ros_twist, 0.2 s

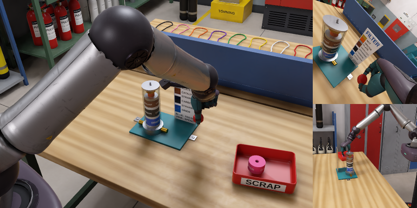R 647 -51 118, 0 -1 -100, 85 53 0, 13, tips 15 27 124, 15 65 125, 7 45 63, -10 43 56, -22 42 51. Base. Camera -23 -532 762, 58 57 -59, 68 -73 -5

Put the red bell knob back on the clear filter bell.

twist: {linear: {x: -0.039, y: 0.092, z: 0.167}, angular: {x: -0.01, y: 0.00, z: 1.60}}
gripper: {position: 0.000}
thumb: {thumb_x: 0.000, thumb_y: 0.000, thumb_z: 0.000}
index: {index_x: 0.000, index_y: 0.000, index_z: 0.000}
middle: {middle_x: 0.000, middle_y: 0.000, middle_z: 0.000}
ring: {ring_x: 0.000, ring_y: 0.000, ring_z: 0.000}
little: {little_x: 0.000, little_y: 0.000, little_z: 0.000}
cmd_vel: {linear: {x: 0.000, y: 0.000}, angular: {z: 0.00}}
